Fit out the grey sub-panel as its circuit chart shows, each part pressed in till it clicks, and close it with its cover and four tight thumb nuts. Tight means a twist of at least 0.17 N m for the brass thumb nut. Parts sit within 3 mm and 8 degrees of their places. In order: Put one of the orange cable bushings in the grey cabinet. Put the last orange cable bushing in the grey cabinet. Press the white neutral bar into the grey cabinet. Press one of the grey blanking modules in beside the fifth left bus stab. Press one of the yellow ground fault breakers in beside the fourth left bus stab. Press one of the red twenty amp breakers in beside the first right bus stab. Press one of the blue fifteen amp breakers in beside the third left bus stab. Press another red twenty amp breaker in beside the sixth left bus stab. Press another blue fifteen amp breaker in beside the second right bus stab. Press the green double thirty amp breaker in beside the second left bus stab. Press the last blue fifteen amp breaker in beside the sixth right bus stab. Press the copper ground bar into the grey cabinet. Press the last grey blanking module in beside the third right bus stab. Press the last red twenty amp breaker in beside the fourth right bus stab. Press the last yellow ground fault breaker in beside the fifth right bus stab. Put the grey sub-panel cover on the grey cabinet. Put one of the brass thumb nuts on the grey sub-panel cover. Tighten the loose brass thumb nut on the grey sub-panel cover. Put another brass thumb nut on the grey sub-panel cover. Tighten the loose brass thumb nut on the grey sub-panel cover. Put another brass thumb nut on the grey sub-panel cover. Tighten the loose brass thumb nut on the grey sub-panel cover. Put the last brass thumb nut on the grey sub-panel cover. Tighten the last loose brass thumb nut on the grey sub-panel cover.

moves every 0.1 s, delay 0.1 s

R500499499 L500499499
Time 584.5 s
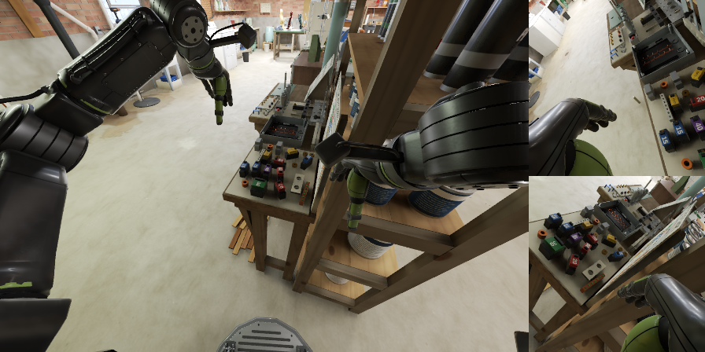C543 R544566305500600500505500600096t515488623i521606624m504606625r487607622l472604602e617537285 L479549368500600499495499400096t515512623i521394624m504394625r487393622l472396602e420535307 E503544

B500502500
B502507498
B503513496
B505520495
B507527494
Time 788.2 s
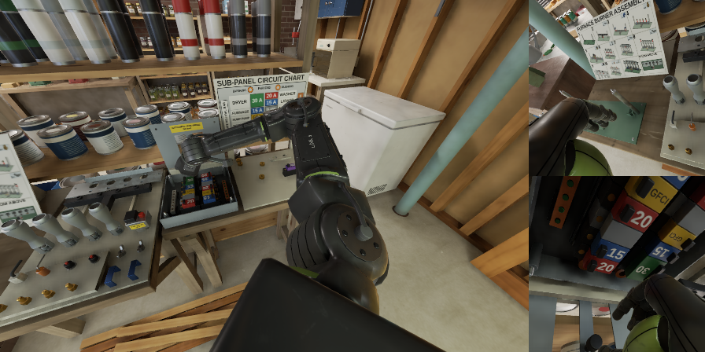C540 R438596392470513595465591476020t515522625i515571626m506543575r490540566l478539559e531542357 L370551265501600500588499452096t515512623i521394624m504394625r487393622l472396602e398537184 E439540

R497503506516498478500
R498503504512499483500
R499500501508499489500
R501499500505500495500
hold
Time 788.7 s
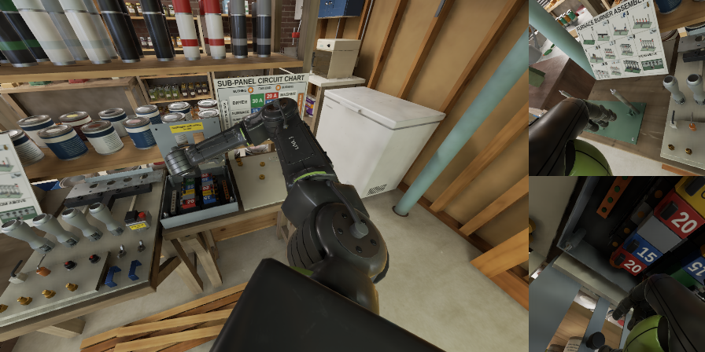C540 R437597395469500595497600498020t515522625i515571626m506543575r490540566l478539559e518542356 L370551265501600500588499452096t515512623i521394624m504394625r487393622l472396602e398537184 E439540

R500499499500500500500
hold
hold
R496497510500499500500
R492497521501497500500
R491497523
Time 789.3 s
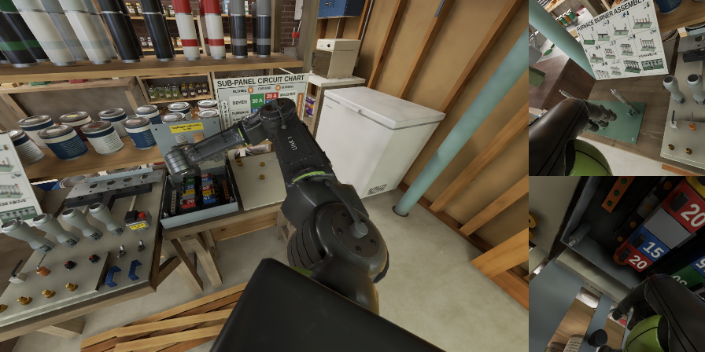C540 R435597399468500595497600499020t515522625i515571626m506543575r490540566l478539559e517542356 L370551265501600500588499452096t515512623i521394624m504394625r487393622l472396602e398537184 E439540

R492498519t500506500i500494500
R496498510
Rt500506500i500494500
R501498499t500505500i500494500
Rt500505500i500493500
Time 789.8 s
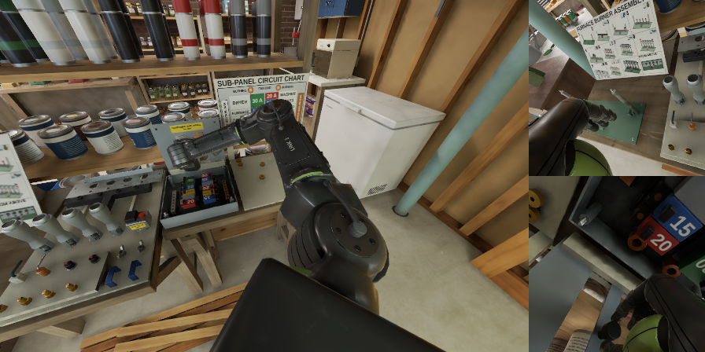C540 R432596406466499594497600500011t515529625i515565626m506543575r490540566l478539559e515543356 L370551265501600500588499452096t515512623i521394624m504394625r487393622l472396602e398537184 E439540

Rt500505500i500498500
Rt500506498i501491497m500500499
Rt502518493i504479492m500500497r500500497l501500498
Rt503529488i506469486
Rt503532486i506467484m500500497r500500497l501501497
Rm500500497r500500497
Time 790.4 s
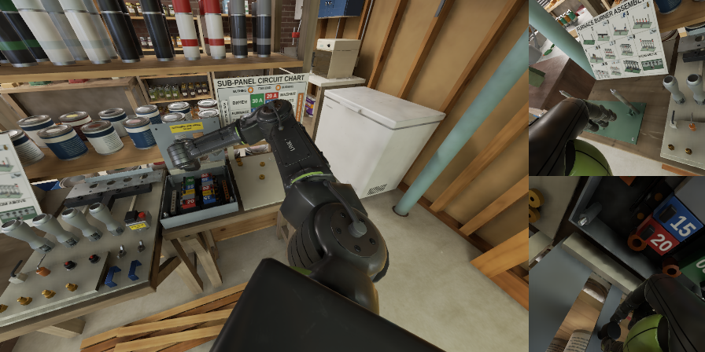C540 R432597406466499594497600500006t516532624i516562626m506544572r490540564l479539558e515543356 L370551265501600500588499452096t515512623i521394624m504394625r487393622l472396602e398537184 E439540

Rm500500497r500500497l501501498
Rm500500497r500500497l500500498
R501493498t502523491i504474489m500500497r500500497l500500498
R500484498500500500500t501515495i502481494m500500497l500500498
R500471498m500500497r500501497l500501498
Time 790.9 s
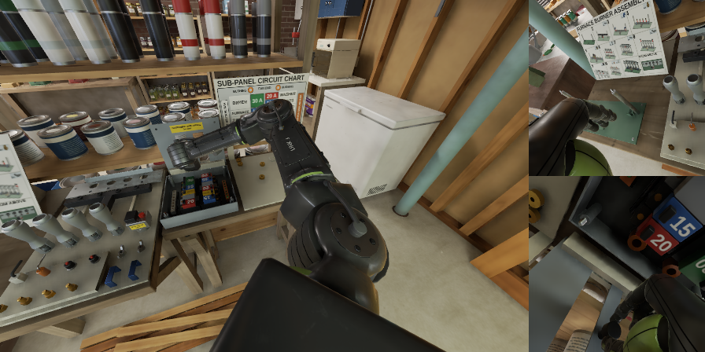C540 R433596406467500594497600499005t515533624i516563626m506544568r490540560l479540554e515543356 L370551265501600500588499452096t515512623i521394624m504394625r487393622l472396602e398537184 E439540

R500461497t502517494i504477491m500500497l500501498e504485498
R501457494498500499500t502520493i505473489m500500497e504482497
R502458490493500497500t503523491i506470487m500501498r500501499l500501499e504483497
R505464486488500496500t503527489i506469486e504484497
R506471483483500495500t503531486i506467484r499501499e501484496
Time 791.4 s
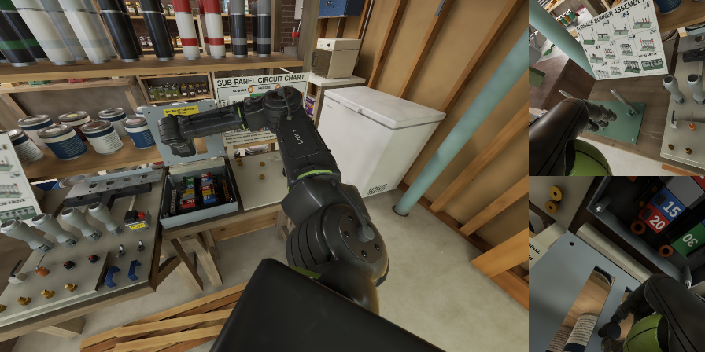C540 R433576403467508594500600491006t515532624i515562626m507544563r490541557l478542551e519533354 L370551264501600500588499452096t515512623i521394624m504394625r487393622l472396602e398537184 E439540

R506479481481500494500r499501499e497487496
R506485480480500493500i506467484e494490496
R506490480480500493500t503530487r500501499e492492496
R505493481480500494500
R505497482480500494500
